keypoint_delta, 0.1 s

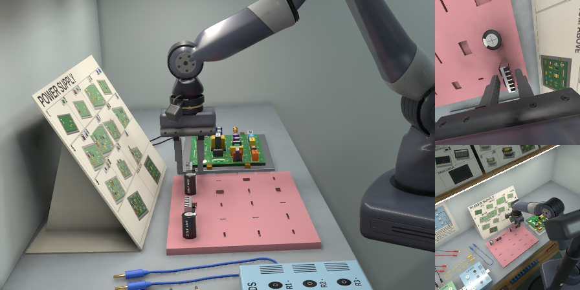R -69 409 1202, 0 100 0, -100 0 -4, 31. Camera 453, -1 29 96, 100 3 0

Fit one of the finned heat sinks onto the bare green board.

R500506500
